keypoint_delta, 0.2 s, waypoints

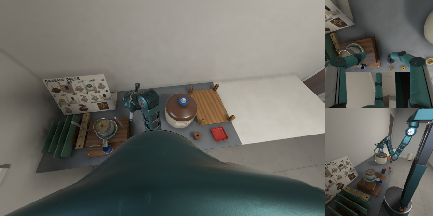R -164 545 297, -24 96 11, 79 26 -56, 68, tips 0 -43 152, 36 21 153, -37 21 152. Base. Camera 819, 0 87 50, 100 0 0

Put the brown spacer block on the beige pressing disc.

R556505506506498520499502498t500500500i500500500m500500500 B500500500
